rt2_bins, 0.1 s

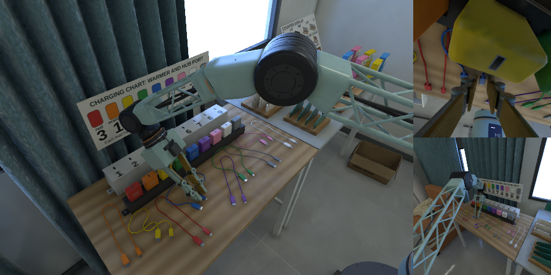R 771 393 29, -59 -18 -79, 30 -95 0, 24. Camera 370 715 744, 55 -51 -66, -69 -72 -2

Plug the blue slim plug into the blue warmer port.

0 128 128 127 128 128 128 235
